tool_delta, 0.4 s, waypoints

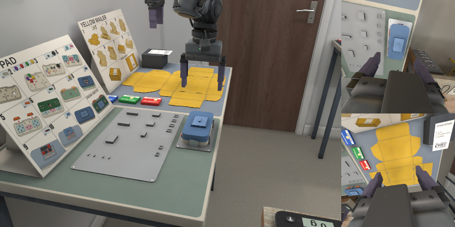R -59 213 1283, 0 100 0, 24 0 97, 94. L 92 301 791, 0 100 -1, 96 0 -26, 94. Base. Camera 470, 0 45 89, 100 0 0

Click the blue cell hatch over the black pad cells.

R500500500 L501501501
